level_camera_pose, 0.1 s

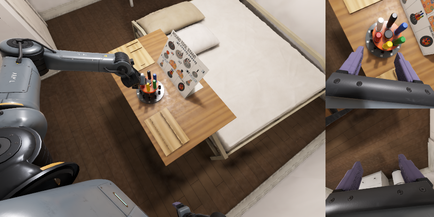R 77 843 -239, -24 97 -6, 27 0 -96, 80. L -140 717 450, 2 88 47, 100 0 -4, 70. Base. Camera 1014, 0 93 36, 100 0 0
R519711190476597494527500404080 L465679363502588547600500496070 B500500500

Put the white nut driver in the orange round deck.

done
